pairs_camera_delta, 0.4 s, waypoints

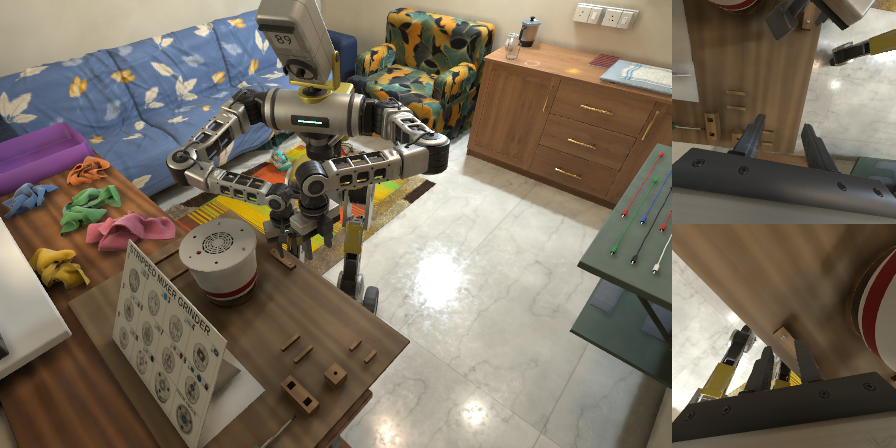R -146 84 1183, 3 75 66, -94 25 -24, 30. L -43 60 961, 4 74 67, 75 -46 47, 51. Base. Camera 927, -3 -75 -67

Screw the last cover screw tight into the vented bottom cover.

R: position x=+1 y=+32 z=+31 rotation rx=+0.0 ry=-2.6 rz=-3.2 | base forward=+0 left=+0 turn_left=+0.0
